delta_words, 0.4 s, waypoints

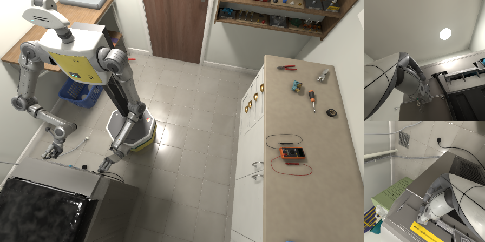R -899 1100 254, -50 -1 -86, -16 98 8, 4, tips 17 35 122, 19 65 123, 7 47 80, -11 43 72. L -520 1100 169, -51 1 -86, -16 98 10, 5, tips 17 -35 122, 18 -66 124, 7 -47 80, -11 -43 71. Base. Camera 1090, 1 90 44, 100 -1 0

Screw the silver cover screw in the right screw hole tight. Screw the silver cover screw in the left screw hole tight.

R down 2 near 2 tipaway 4 cw 1 tipleft 14t500500500i500499500m500500500r500500500 L left 2 down 1 near 4 tipaway 3 tipleft 14 open 1t500500500i500501500m500500500r500500500 B500500500
